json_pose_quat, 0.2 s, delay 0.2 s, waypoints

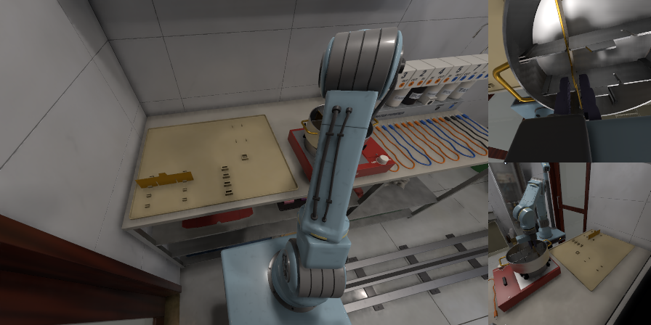R 497 -273 218, 1 -1 -100, -1 -100 1, 14. Base. Head -12 51. Camera 15 169 647, 62 -13 -77, -21 -98 0
{"arm": {"position": [0.497, -0.273, 0.218], "rotation": [0.003, 1.000, -0.004, 0.007], "gripper": 0.014}, "base": [0.000, 0.000, 0.000], "head": [-0.208, 0.882]}

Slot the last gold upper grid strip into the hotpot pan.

{"arm": {"position": [0.495, -0.219, 0.240], "rotation": [0.003, 0.999, 0.050, 0.008], "gripper": 0.017}, "base": [0.000, -0.001, 0.000]}
